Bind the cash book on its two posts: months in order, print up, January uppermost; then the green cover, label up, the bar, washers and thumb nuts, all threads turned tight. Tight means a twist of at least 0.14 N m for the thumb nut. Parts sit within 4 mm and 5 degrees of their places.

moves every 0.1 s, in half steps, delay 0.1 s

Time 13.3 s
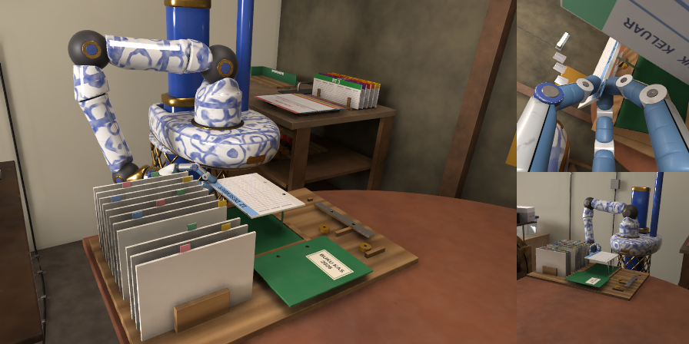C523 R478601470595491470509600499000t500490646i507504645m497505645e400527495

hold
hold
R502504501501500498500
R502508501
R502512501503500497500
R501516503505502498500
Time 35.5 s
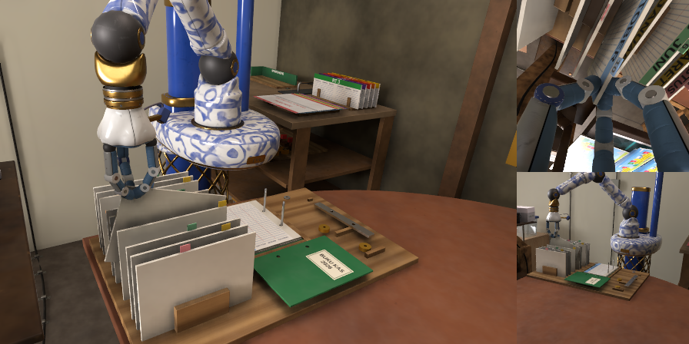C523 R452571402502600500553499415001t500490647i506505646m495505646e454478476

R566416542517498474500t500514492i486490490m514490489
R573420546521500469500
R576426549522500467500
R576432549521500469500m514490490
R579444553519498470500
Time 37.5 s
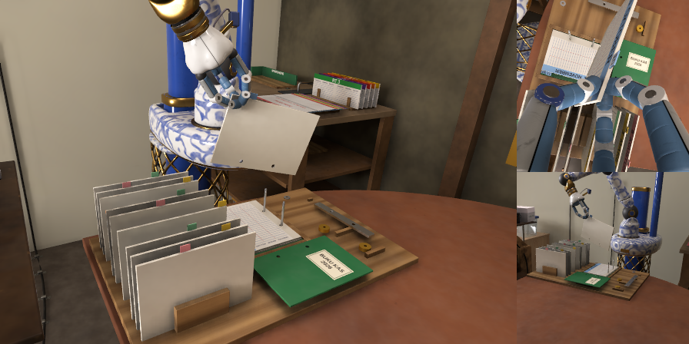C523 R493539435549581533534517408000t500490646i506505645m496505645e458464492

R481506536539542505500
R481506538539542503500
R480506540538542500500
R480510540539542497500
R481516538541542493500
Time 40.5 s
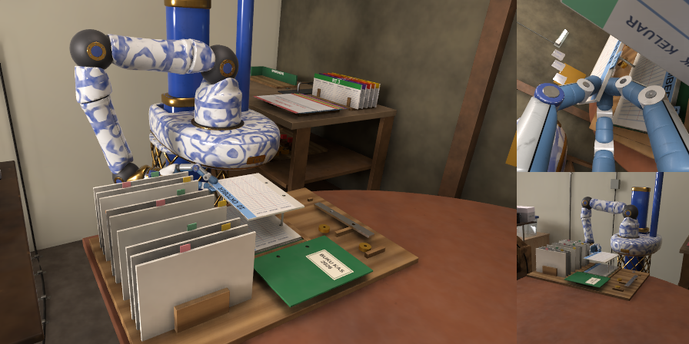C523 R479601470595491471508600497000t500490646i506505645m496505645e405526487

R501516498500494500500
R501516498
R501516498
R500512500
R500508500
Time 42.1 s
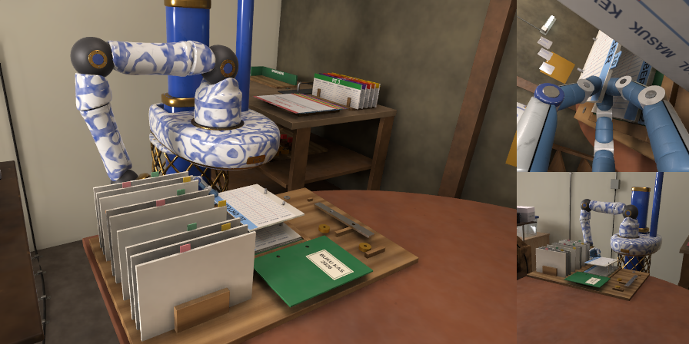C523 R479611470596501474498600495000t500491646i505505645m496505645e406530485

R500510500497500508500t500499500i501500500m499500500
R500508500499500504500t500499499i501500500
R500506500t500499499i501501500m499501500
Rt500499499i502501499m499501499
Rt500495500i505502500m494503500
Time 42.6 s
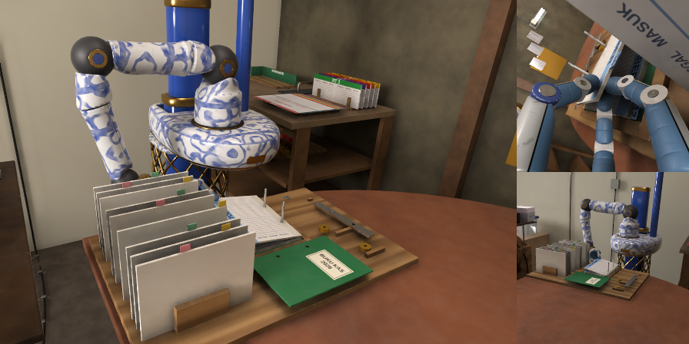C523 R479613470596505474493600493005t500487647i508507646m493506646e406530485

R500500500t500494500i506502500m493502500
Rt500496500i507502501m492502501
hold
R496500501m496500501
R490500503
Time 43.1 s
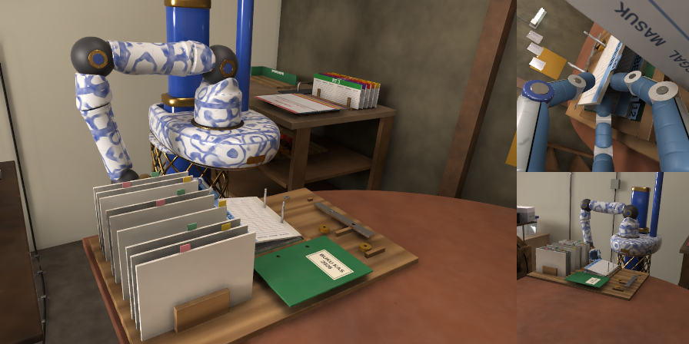C523 R479613470596505474493600493019t500482646i515509646m485510646e406530485

R481498506m498499500
R473496510
R465486515499500502500
R460472518499502502500
R461440514497506503500m501500500
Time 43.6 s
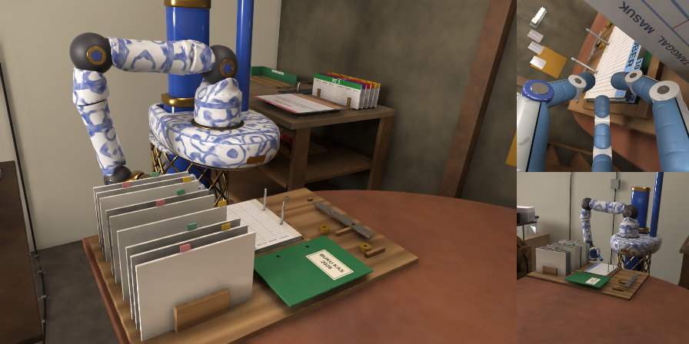C523 R472611472596506474492599493021t500482646i516509646m483509647e405528487

R467408510496508505500
R472384503493510508500
R475374498493512508500m501500500e532360549
R476384490488504511500e542376544
R474406483482490515500
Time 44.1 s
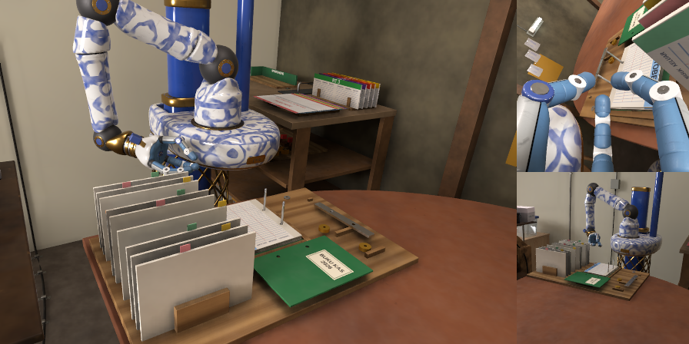C523 R464586473593511465484598490020t500482646i516509646m484509647e408501496

R472440469476474521500
R471468461470462526500
R471484456467456529500
R469488455466452531500
R471490456467452533500
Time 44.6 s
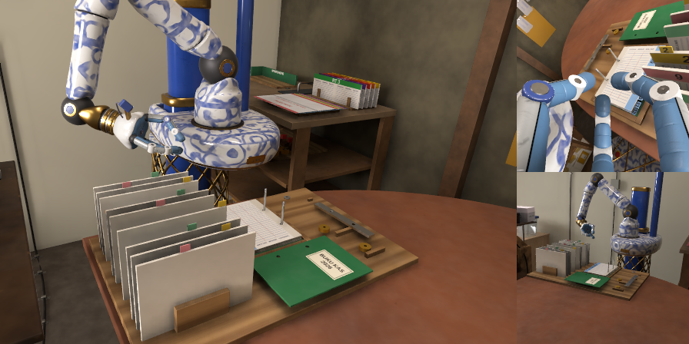C523 R457575466596527488471587460020t500482646i516509646m484509647e419484497

R471490456467452533500
R473490457466454533500
R473488457466454533500
R473488457467452533500
R474490457467452533500
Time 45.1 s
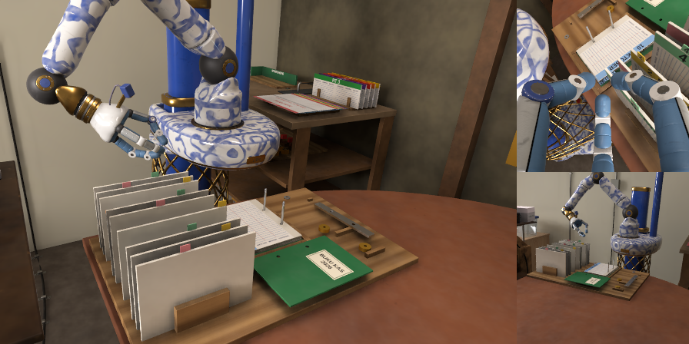C523 R448573455582555515474560425020t500482646i516509646m484509647e428479491

R474490459467452533500
R473490461467454533500
R474490459467454533500
R474490459467452533500
R473490461467452533500
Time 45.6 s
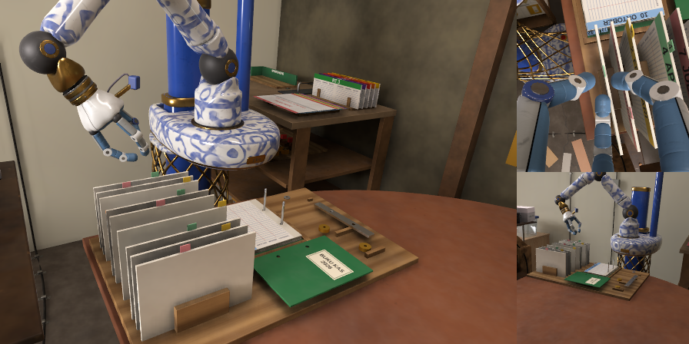C523 R440571445553581525498530405020t500482646i516509646m484509647e437475489

R473490461467452535500
R474492464465452534500
R474492464466452533500
R474494464468456531500
R474500464471458530500
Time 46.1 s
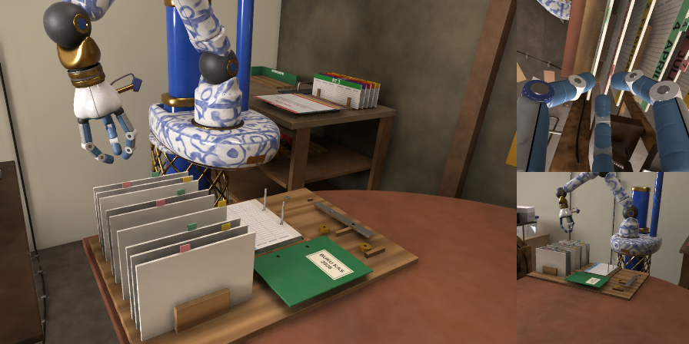C523 R432570435517598512535506407020t500482646i516509646m484509647e446468492

R478516465477468524500
R481534468486480516500
R484540473493490508500
R489534482
R497520490
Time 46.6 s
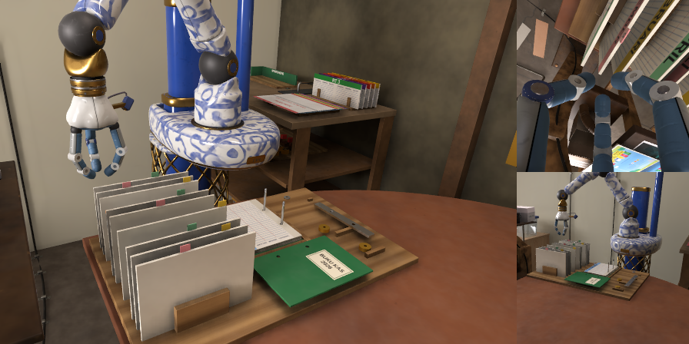C523 R426576426501600500554500416020t500482646i516509646m484509647e448468491

R499508497
R500502500
hold
hold
R508512503
R514530507
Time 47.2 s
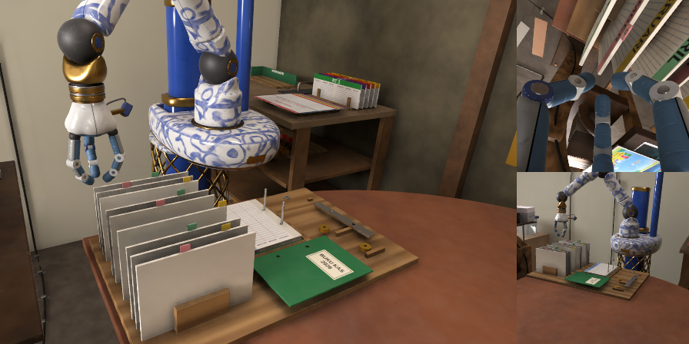C523 R426578425501600500554500416020t500482646i516509646m484509647e447469489

R514540507e492510491
R507540504m501500500
R500534500t500504500i496497500m504498500
R500528500
R500520500t500504500m504497500
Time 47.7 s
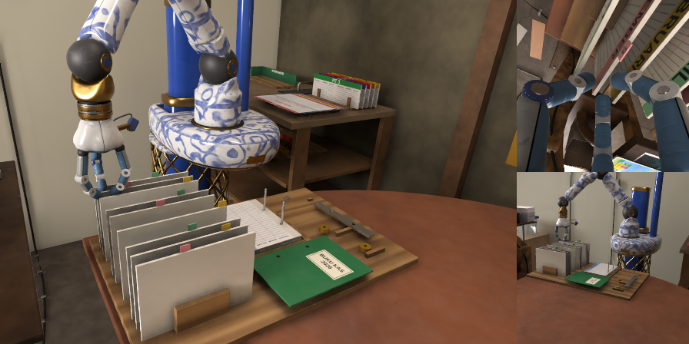C523 R428587426501600500554500416018t500483646i515509646m485509647e446472486

R499512502t500504500i496498500m505497500
R500506500t500504500i496498500m505497500
Rt500500501i496498500m505497500
Rt500498500i500499500m505497499
Rt500502499i498498499m503498498
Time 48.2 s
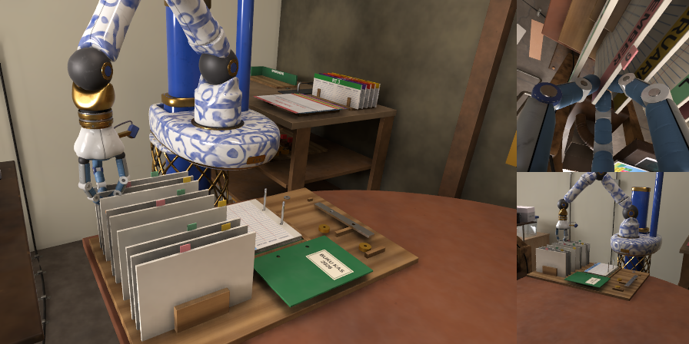C523 R428590426501600500554500416007t500488647i510506647m491506647e445473485

Rt500513494i486492491m514491490
R500496500t500521489i476486483m523486482
R500488500i478487483m522486482
R503472503t500517490i482488486m519487485
R508452507t500515491i483489487m517488487
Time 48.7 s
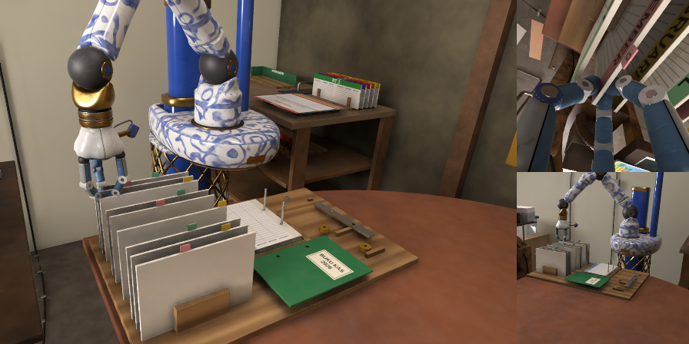C523 R428589426501600500554500416000t500490646i506505645m495505645e445473485

R515432512t500514492i484490488m516489488
R526414515501500498500i485490489m515489489
R538408524505500491500
R550410534512500485500t500513493i486491490m515490489
R560414540517500476500
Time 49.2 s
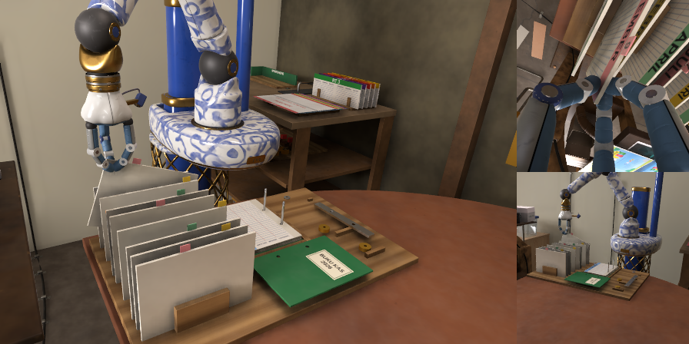C523 R434571430502600500554499416001t500489646i506505645m495505645e452464495

R569418545519500469500m514490490
R574422549522500465500
R576428549523500464500
R578438550522498465500
R582450551521498469500
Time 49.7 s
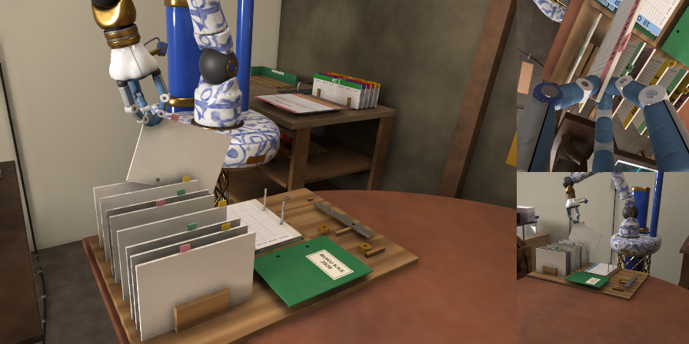C523 R452550442526595516553499415001t500489646i506505645m495505645e457459504

R583460554520500473500
R583466554518500472500
R569472545515500475500
R550480532512500483500
R530488519508500490500
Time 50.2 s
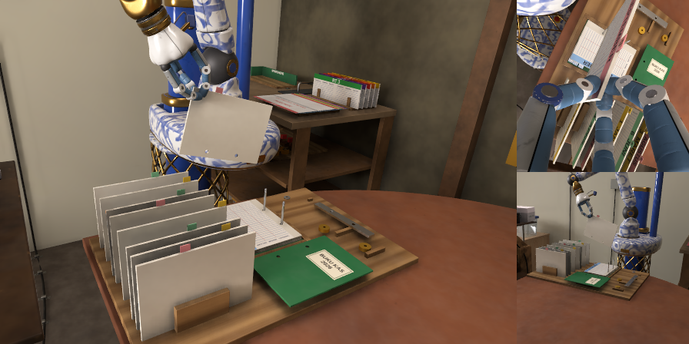C523 R473540455547583529554499416001t500489646i506505645m495505645e462456510

R512494508
R503498503501500496500
hold
hold
R500500500506506500500t500515492i483489488m517489488
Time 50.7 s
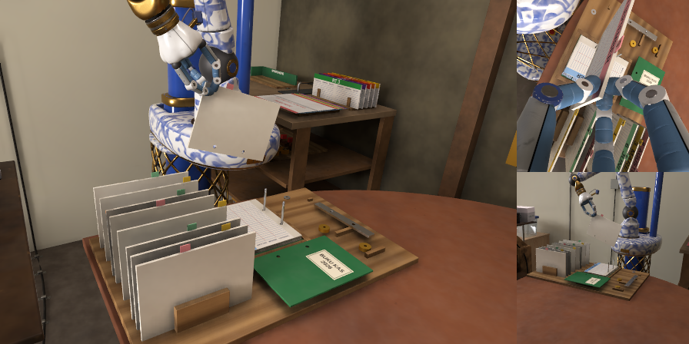C523 R477538458551580532554499416001t500489646i506505645m495505645e463456511

R499502504513516505500t500523486i475485479m525484478
R500502506523528508500t500524484i474484477m526483476
R499504508528536510500i473484476m526483476
R499504510533542509500
R499504510537544509500
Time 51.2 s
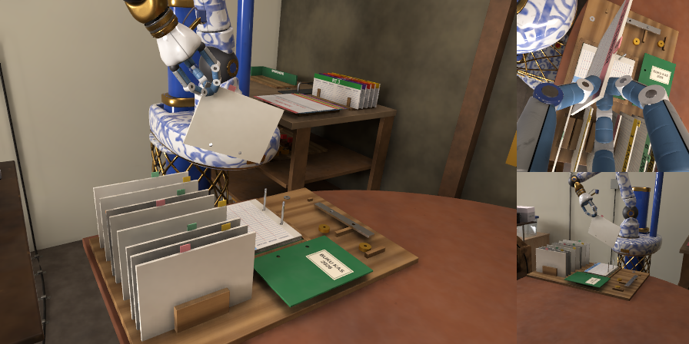C523 R477539459553578534537514408000t500490646i506504645m496504645e462456510

R500504513538544507500
R498506512539544503500e482506492
R498508512539544498500e476508490
R498510512537544496500
R498516512539542492500
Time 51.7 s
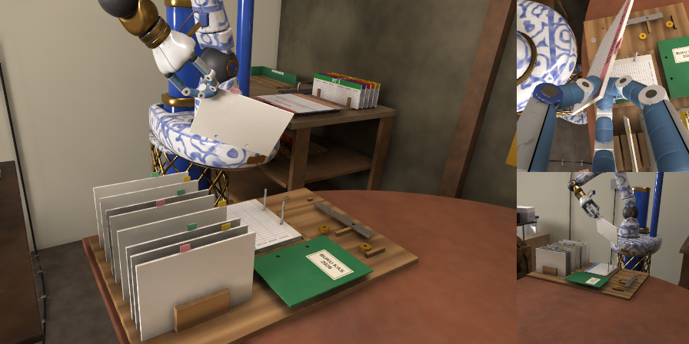C523 R477540462564569536499547412000t500490646i506504645m496505645e459457507

R498524512537542490500
R496534511538544488500
R498544512537544485500
R498552512534542480500
R498560512533542478500
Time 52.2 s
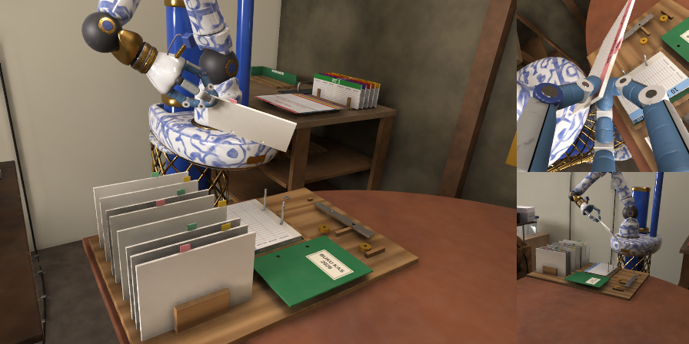C523 R477547465582550528475575438000t500490646i506505645m496505645e451461503

R497564514531542477500
R499566516530542474500
R499572516529542472500
R499580515527542471500
R500588513525542471500e402602473
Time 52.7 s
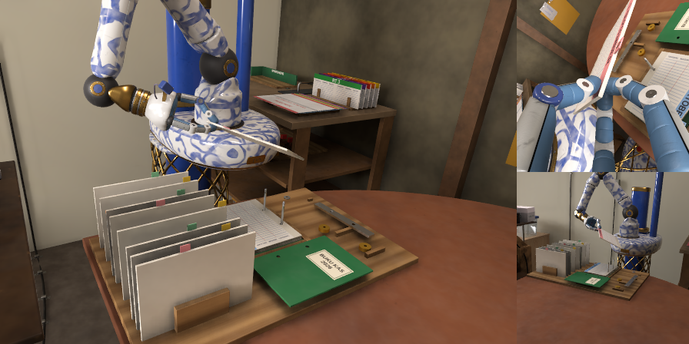C523 R478563468597525504477593472000t500490646i506505645m496505645e434473493

R502594513522542467500
R502596511520542467500
R505594510517540470500
R506586506512530477500
R505578504507520486500
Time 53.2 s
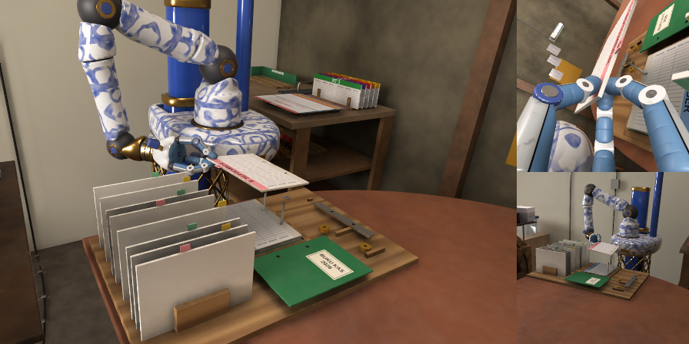C523 R478587470595498469501600496000t500490646i506505645m496505645e409507489

R502560501503510492500
R500540500
R500520500
hold
hold
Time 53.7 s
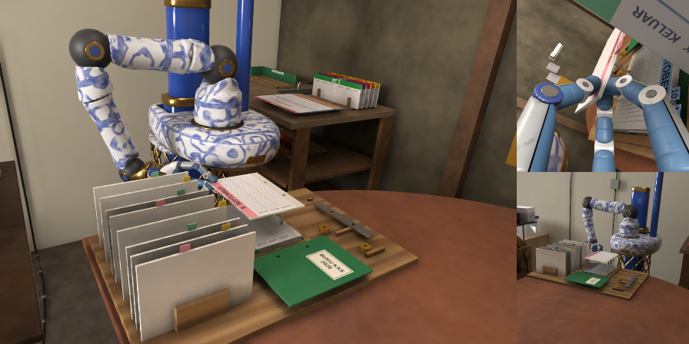C523 R479600470592492460508600498000t500490646i506505645m496505645e403526489

hold
hold
R501504503
R501508503
R501510503501500498500
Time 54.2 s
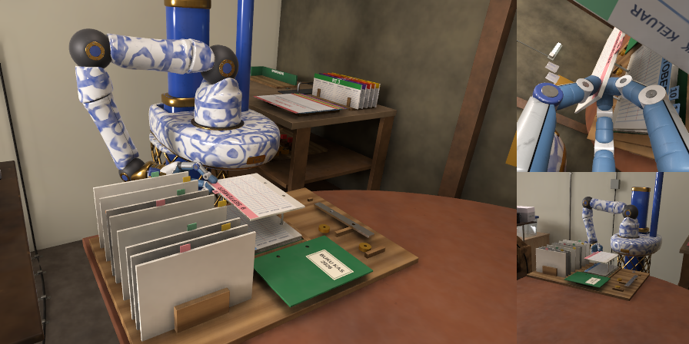C523 R479601470592493461508600499000t500490646i506505645m496505645e403526489

R500512500
R502514501501500498500
R502514501
R500514500501500498500
R500512500
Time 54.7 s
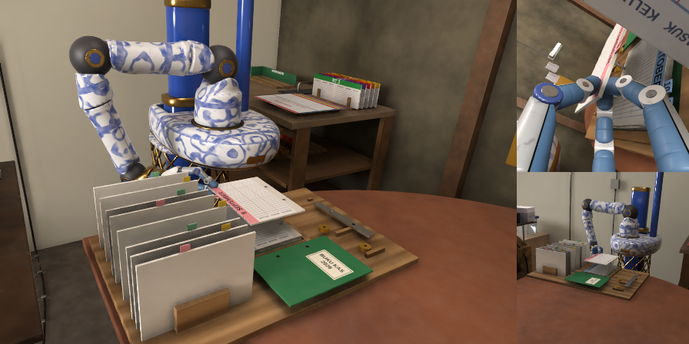C523 R479604470592492461509600499000t500490646i506505645m496505645e403530489

R500510500
R500506500
hold
hold
R500500500
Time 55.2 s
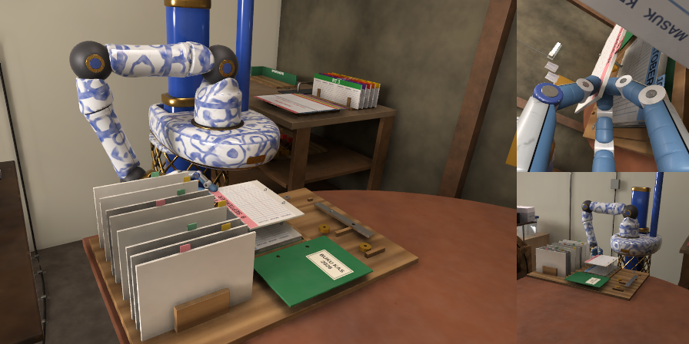C523 R479607470591492461509600500000t500490646i506505645m496505645e403533489

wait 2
R502504501499500504500
R502510501497500509500
R501514503497500514500
R499516502497500516500t500518489i479487483m520486483
R500516500497500514500t500506497i492495496m508495496
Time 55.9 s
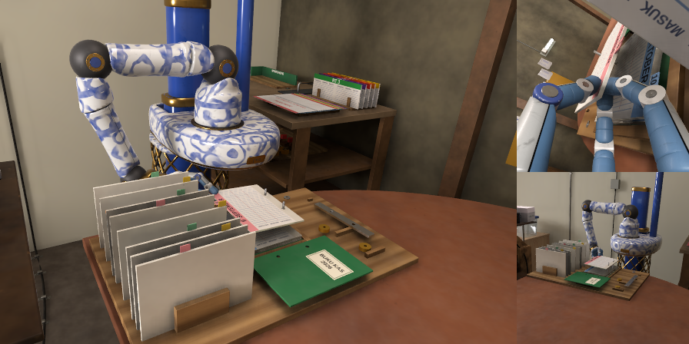C523 R479609471592497461503600498000t500490646i506505645m496505645e403532489

R502514501498500512500t500499500i501500500m499500500
R502510501t500499500i501501500m499501500
R500506500t500499499i501501499m499501499
R500504500t500499499i501501499m499501499
Rt500495500i505502500m494503500
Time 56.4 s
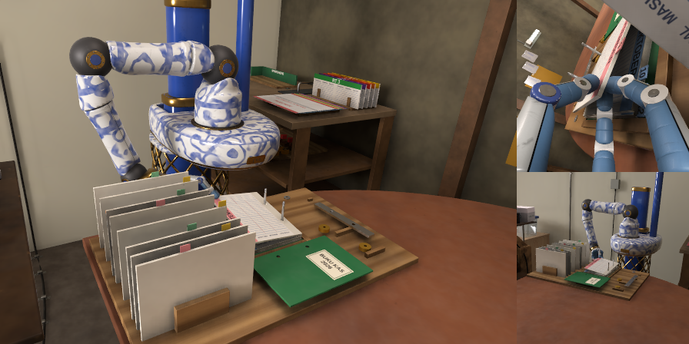C523 R479612471592504460494600497005t500487647i508506646m494506646e403531488

Rt500494500i506502501m492503501
Rt500496500i506502501m492502501
Rt500499500i506502501m495501501
R497500501
R493500502i504500501
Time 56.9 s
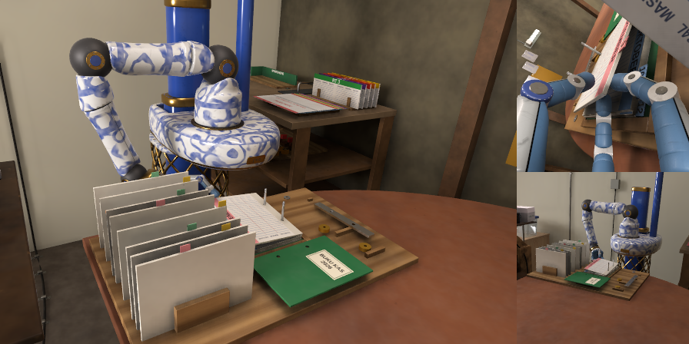C523 R479612471592504461495600497019t500482646i514509646m486509646e403531488

R484498505
R473496510
R466488514i499499500
R461476516497500501500i498500499m499499500
R462450512496498505500
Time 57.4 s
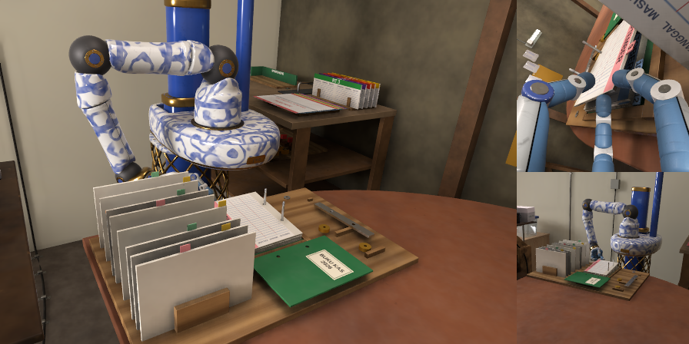C523 R474611473592504460494600497021t500482646i518509647m485510646e402529490

R466418507496498507500
R470392500492498510500i499500500
R472376495490498511500
R479384482489492513500
R484404467485484518500
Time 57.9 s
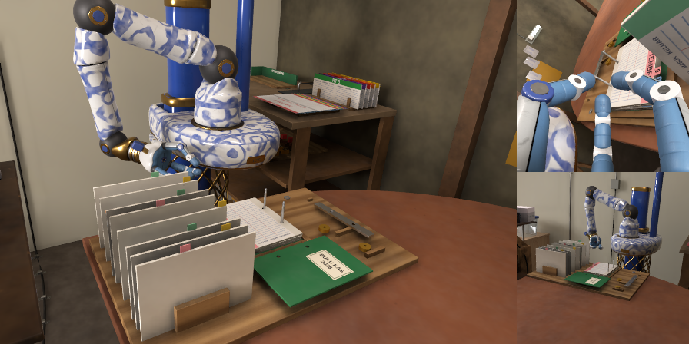C523 R465590474592509461486599492020t500482646i516509646m484509646e407502495

R489434446480474523500
R495462428474464527500
R501480416472456533500
R503488410471454535500
R505490411471454535500
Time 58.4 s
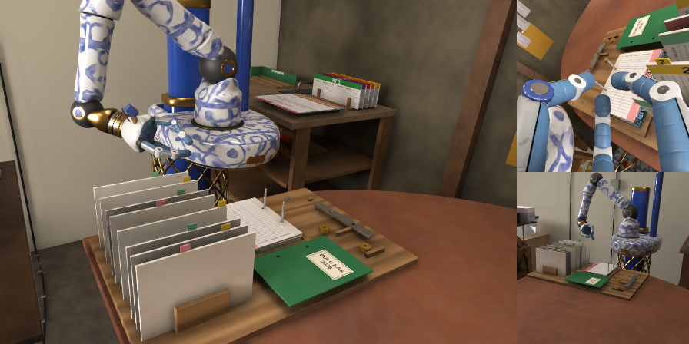C523 R463575460595526483470590468020t500482646i516509646m484509646e424483492

R505490413471454535500
R505488413471454536500
R505488413471456536500
R504490415471456536500
R506490415471456536500
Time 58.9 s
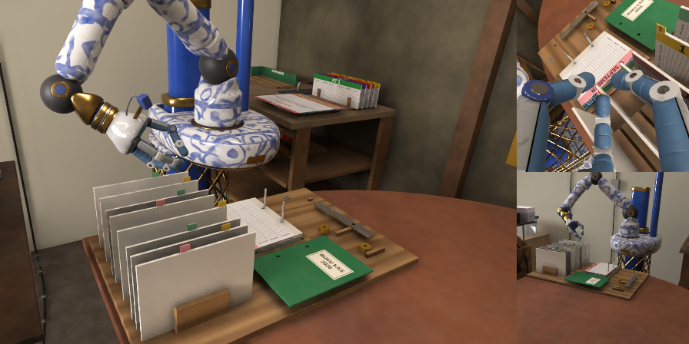C523 R463573438583555511466566433020t500482646i516509646m484509646e437481482

R506490415471454536500
R508492416471454536500
R508492416471454536500
R507492418471454536500
R505492417472454537500
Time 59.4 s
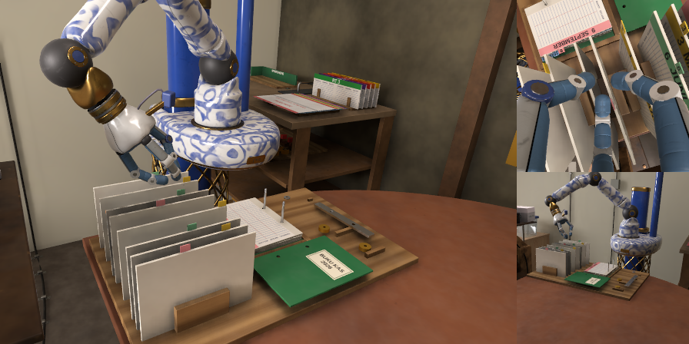C523 R463572416553582523483536408020t500482646i516509646m484509646e449483472

R505494419472454537500
R506494420471454536500
R506494420471454536500
R505494419471454536500
R504496421471454536500
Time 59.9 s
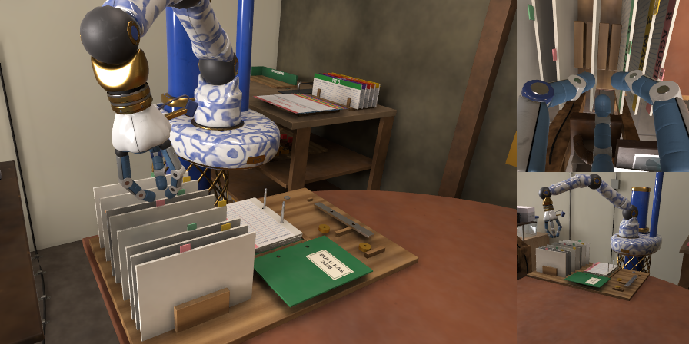C523 R464570395515598514516512402020t500482646i516509646m484509646e463489464

R503500423471456535500
R502504427474460533500
R496520437480468527500
R492536449485478518500
R489544464
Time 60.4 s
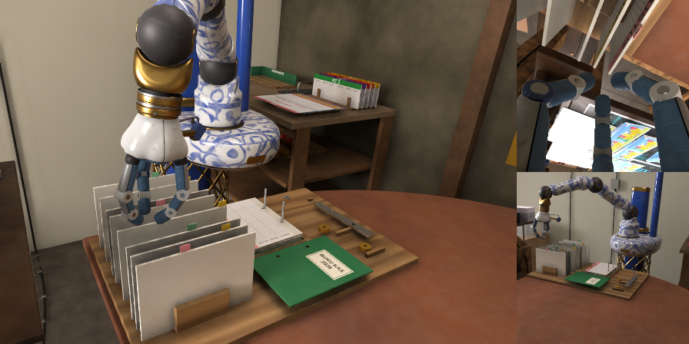C523 R464570374485599492550500413020t500482646i516509646m484509646e473494460

R488538479497496503500
R491524490
R495510496
hold
R499502502
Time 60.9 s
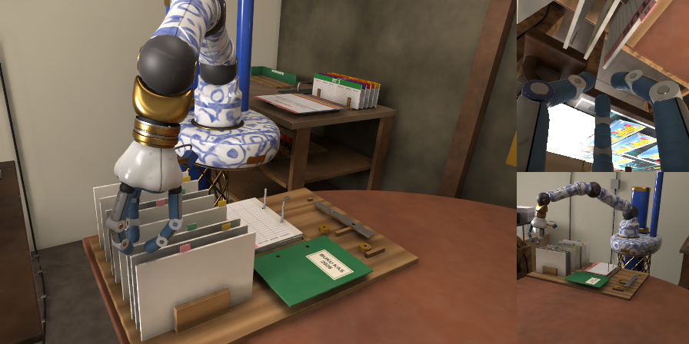C523 R462577369482598488554500416020t500482646i516509646m484509646e473500456

hold
hold
R506510502
R517526506
R519538507
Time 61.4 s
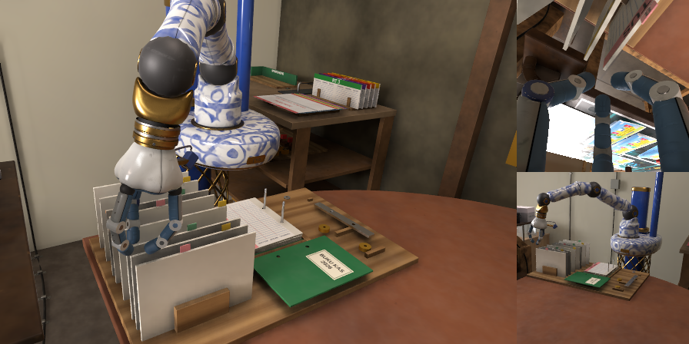C523 R462578369482598488554499416020t500482646i516509646m484509646e473500456

R509540503
R501536503t500504500i496497500m504498500
R499530502
R500520500t500504500m504498500
R501512498t500504500i496498500m505498500
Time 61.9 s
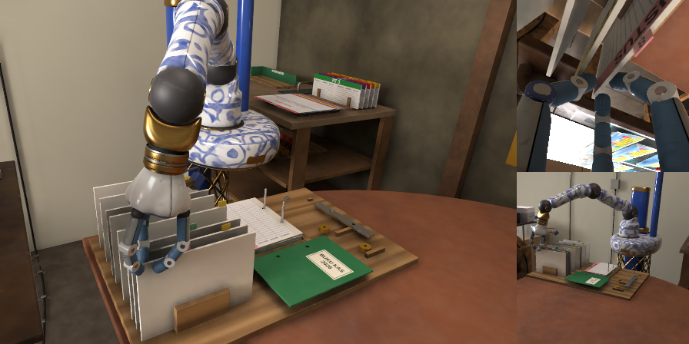C523 R464588370482598488554500416015t500485646i513508647m486508647e475502455

R500506500t500504500i496498500m504498500
Rt500504500i496498500m504497500
Rt500499500i500499500m505497500
Rm505496500
Rt500502499i498498499m505496498
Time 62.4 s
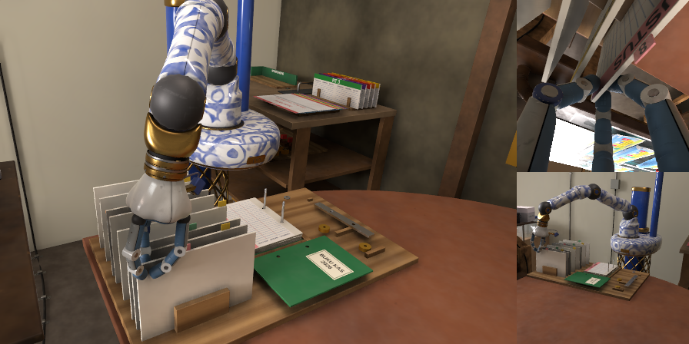C523 R464589370482598488554499416007t500488647i510506647m491506648e475503455

R500496500t500511495i486492492m513492491
R500490500t500519490i478487484m521487483
R502474501t500519490i479487485
R507454504t500517491i482489487m517488486
R515432512t500515492i483489488m516489488
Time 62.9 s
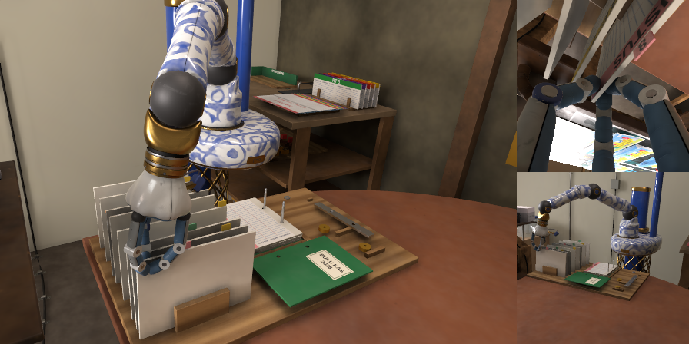C523 R465587370482598488554500416000t500489646i506504645m495504646e475502455

R526414517501500498500i484490488m515489488
R536406525504500493500t500514492i484490489
R548408533512500485500i485490490m515490489
R560412540517500476500t500514493m514490489
R569418545521500471500i485491490
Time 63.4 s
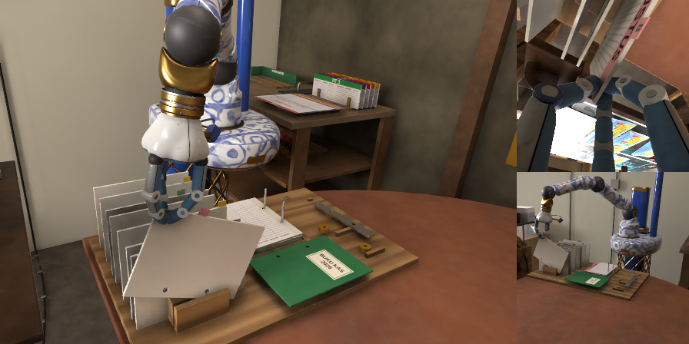C523 R472566375486599490554499416000t500489646i506504645m496504646e476491461

R574422549522500465500
R576428549524500462500m513490490
R575436551526500460500
R577448552529498457500i486491490
R579460553530498455500
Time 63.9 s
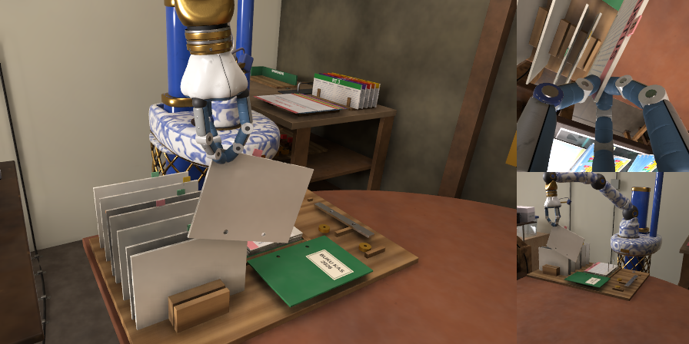C523 R492547388515598509553499415001t500489647i506505646m496504646e475488463

R578468550531500453500
R569472545527500459500
R550480534519500469500
R531488521513500479500
R514494509m513491490
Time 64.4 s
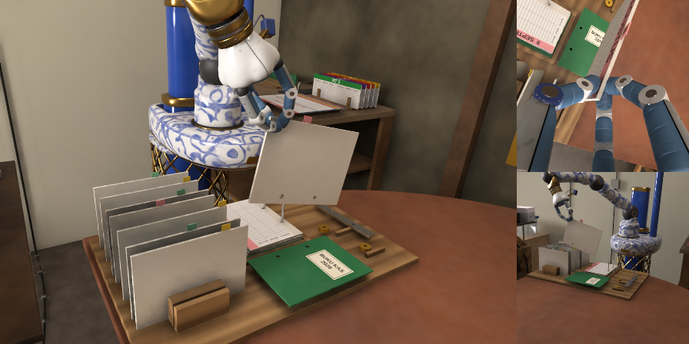C523 R511539400547584529554499416001t500489647i506504645m496504646e472490462

hold
hold
R494500511506506500500
R488502523512514502500t500520488i478487483m521486483
R477502541521526507500t500525484i473484477m526483477e472456533
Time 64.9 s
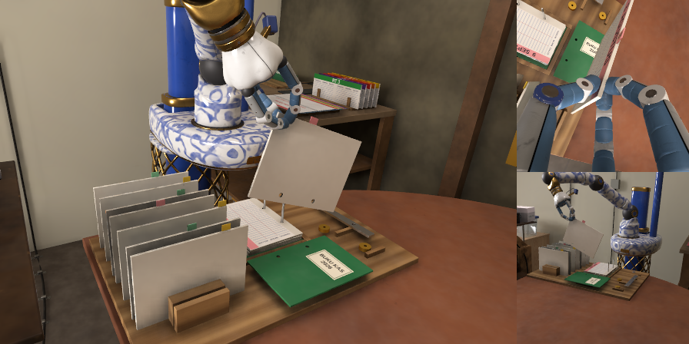C523 R513538402551580532552501415001t500489647i506504645m496504645e471489462

R470504555530536510500i473484476m526483476
R466504562535542510500t500525483
R465504564537544509500
R465504566539542505500
R463506565539542503500i473483476m526483476
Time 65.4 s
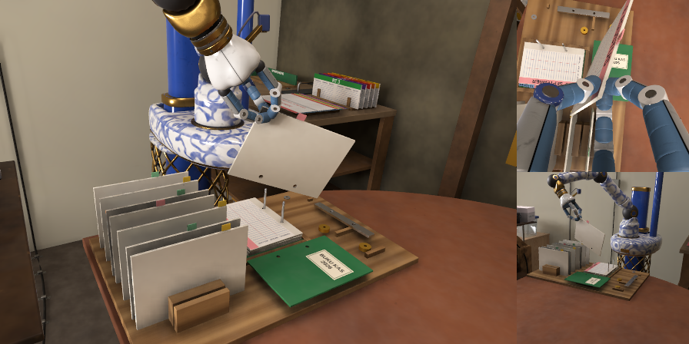C523 R506539415556576535522527406000t500490646i506504645m496504645e464477473

R461508565540542499500
R463510565540542495500
R463516565541542493500
R463524565539542490500
R463536565539540486500
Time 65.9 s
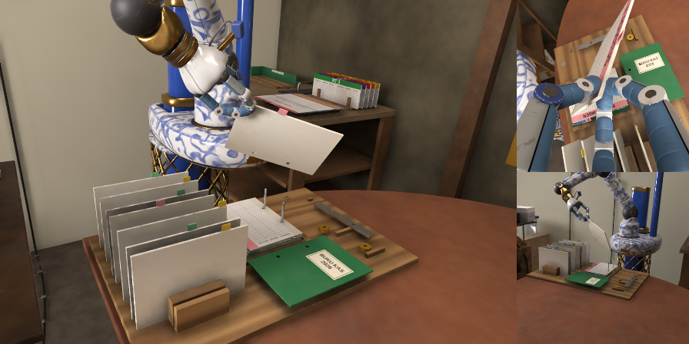C523 R497541433571562535488558420000t500490646i506504645m496504645e459468485

R463544565537540483500
R463554565538540481500
R463562565537540479500
R463566565534540476500
R465566566532540475500
